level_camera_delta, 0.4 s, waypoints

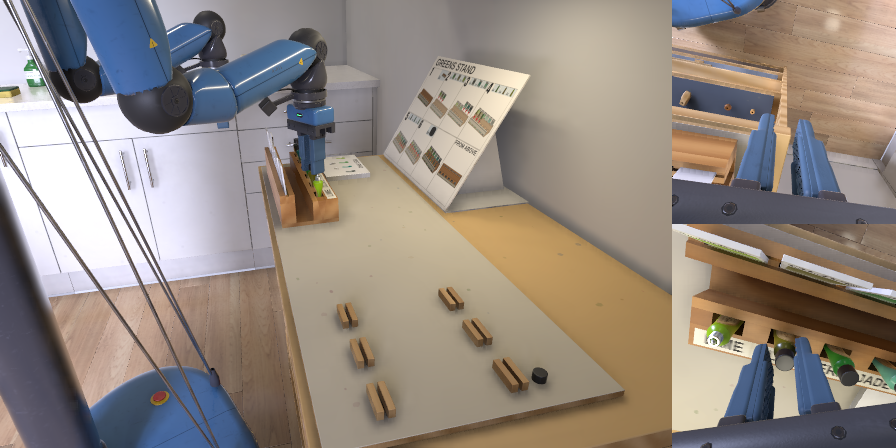R -57 289 887, 0 100 0, -64 0 77, 22. L -299 253 1159, 1 100 -1, -22 1 97, 19. Base. Camera 387, -1 43 90, 100 3 0

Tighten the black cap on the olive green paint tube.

R502500499500390499500 B500500500
